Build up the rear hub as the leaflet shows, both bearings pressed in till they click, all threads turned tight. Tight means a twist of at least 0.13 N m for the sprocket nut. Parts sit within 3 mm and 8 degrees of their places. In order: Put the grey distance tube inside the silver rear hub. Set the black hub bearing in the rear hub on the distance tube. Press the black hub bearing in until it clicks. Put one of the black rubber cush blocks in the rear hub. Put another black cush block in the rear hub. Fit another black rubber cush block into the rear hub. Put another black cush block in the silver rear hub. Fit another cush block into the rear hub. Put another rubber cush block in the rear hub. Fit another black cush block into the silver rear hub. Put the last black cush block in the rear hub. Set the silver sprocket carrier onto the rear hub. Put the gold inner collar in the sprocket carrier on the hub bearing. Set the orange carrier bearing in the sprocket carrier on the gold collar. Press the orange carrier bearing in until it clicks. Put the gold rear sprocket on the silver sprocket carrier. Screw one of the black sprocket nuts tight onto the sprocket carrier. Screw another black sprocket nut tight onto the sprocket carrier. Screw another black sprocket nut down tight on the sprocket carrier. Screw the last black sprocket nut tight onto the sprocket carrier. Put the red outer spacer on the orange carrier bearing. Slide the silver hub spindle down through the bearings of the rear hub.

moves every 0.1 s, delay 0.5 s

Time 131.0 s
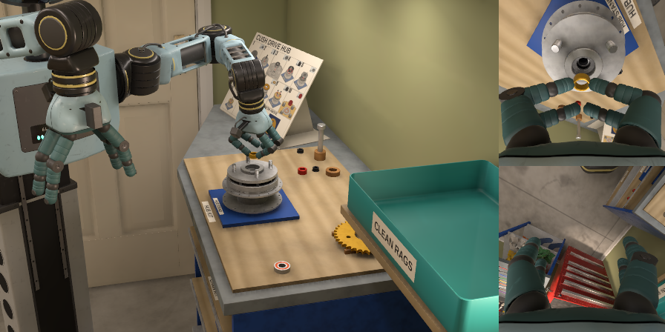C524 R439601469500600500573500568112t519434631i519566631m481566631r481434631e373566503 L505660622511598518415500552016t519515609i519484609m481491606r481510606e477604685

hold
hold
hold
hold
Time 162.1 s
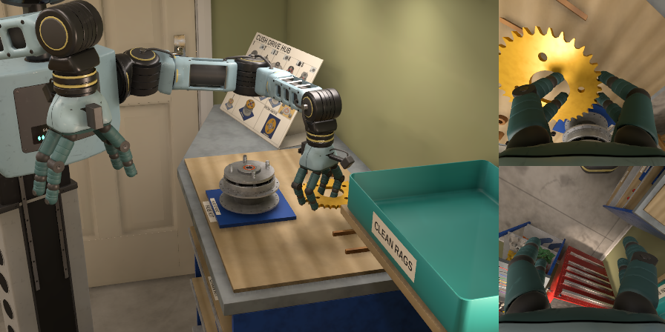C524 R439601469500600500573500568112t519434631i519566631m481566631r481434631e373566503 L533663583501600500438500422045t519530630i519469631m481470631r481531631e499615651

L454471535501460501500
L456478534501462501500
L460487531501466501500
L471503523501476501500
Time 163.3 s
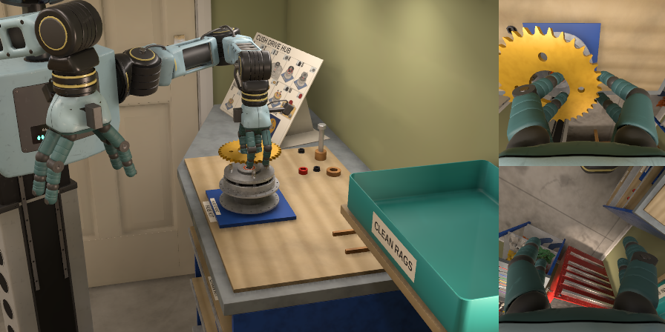C524 R439601469500600500573500568112t519434631i519566631m481566631r481434631e373567503 L503654605500600500523500403045t519530630i519469631m481470631r481531631e483605679

hold
hold
hold
L498498500
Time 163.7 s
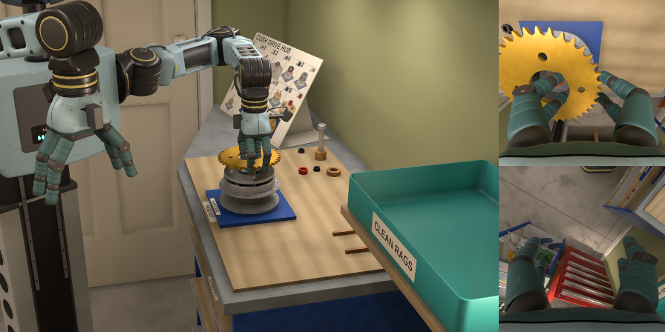C524 R439601469500600500573500568112t519434631i519566631m481566631r481434631e373566503 L503656605500600500523500403045t519530630i519469631m481470631r481531631e483604680

hold
hold
L498499500501500500500
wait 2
L498499500501499500500
L498500499502499501500
L499501499
L499502499
L499503500
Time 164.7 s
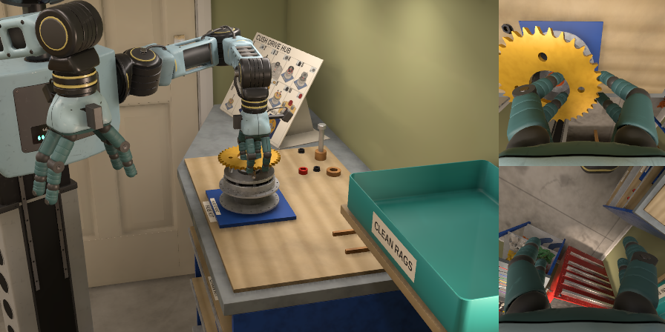C524 R439601469500600500573500568112t519434631i519566631m481566631r481434631e373566503 L503656605500600500523500403045t519530630i519469631m481470631r481531631e483605679

L498503500
L498504500
L498504500
L498505501
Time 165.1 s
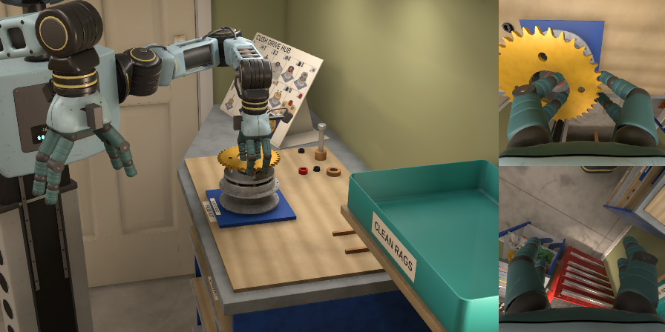C524 R439601469500600500573500568112t519434631i519566631m481566631r481434631e373566503 L503657605499600502524502403045t519530630i519469631m481470631r481531631e484605678

L498505501
L498505501
hold
hold
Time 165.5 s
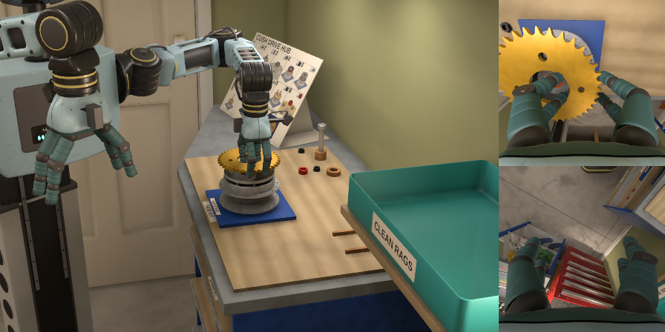C524 R439601469500600500573500568112t519434631i519566631m481566631r481434631e373566503 L503659605499600502524502403045t519530630i519469631m481470631r481531631e484605678

L499500500i501538483
hold
hold
hold
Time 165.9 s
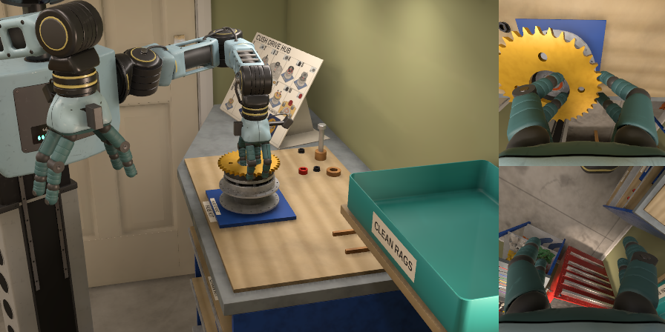C524 R439601469500600500573500568112t519434631i519566631m481566631r481434631e373566503 L503661605499600502524502403045t519530630i519469631m481470631r481531631e484605678

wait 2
Lt500487497i500523493m500522493r500478494
L498497500t500499500i500502500m500502500r500498500
L498493500t500502500i500498500m500498500r500502500
L498487500499500500500t500504500i500496500m500496500r500504500
L498483500t500507500i500493500m500493500r500507500
L498482501499500500500m500493500
L499486501t500504501i500496500m500495500
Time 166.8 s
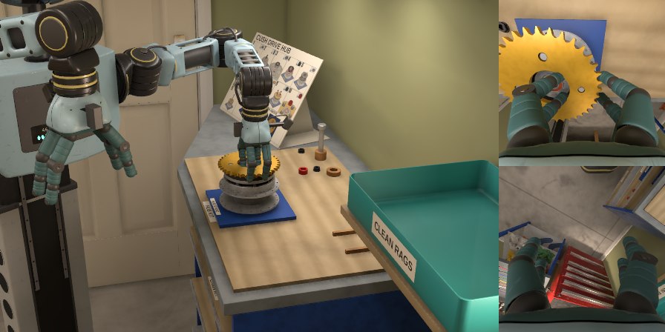C524 R439602469500600500573500568112t519434631i519566631m481566631r481434631e373566503 L503661605499600502524502403046t519531630i519468631m481469631r481531631e484605678

Lr500502500
hold
hold
L498499500
